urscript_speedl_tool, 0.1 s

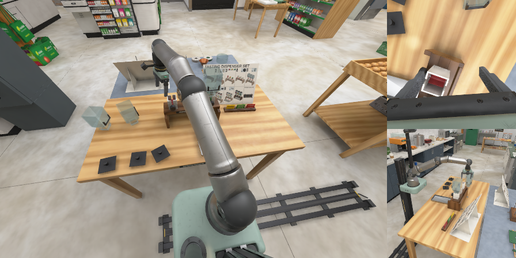R -196 484 668, -15 98 -10, -56 0 83, 108. Base. Camera 741, 0 80 60, 100 0 0

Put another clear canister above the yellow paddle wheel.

speedl(in_tool([0.000, 0.000, 0.000, 0.00, 0.00, 0.00]), a=5)
rq_move(5)
set_base([-0.001, 0.236, -0.01])
